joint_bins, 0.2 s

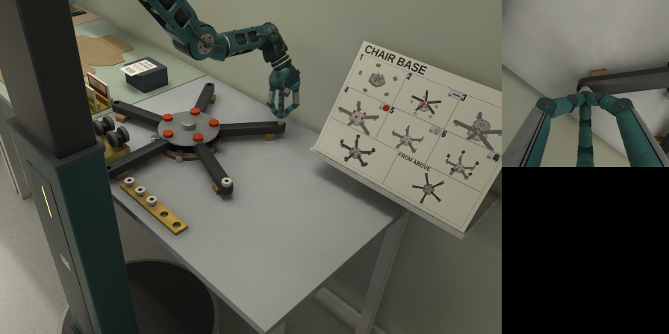R joints 1 29 55 -40 -75 -100, 552 -76 870, 0 0 -100, -28 96 0, 3, tips 0 -10 152, 8 5 152, -8 5 152. Torso joints 809. Base. Camera -430 -895 1640, 57 55 -61, 71 -70 4

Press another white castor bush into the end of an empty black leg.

128 130 120 127 132 132 5 128 128 128 128 128 128 128 128 128 128 128 128 128
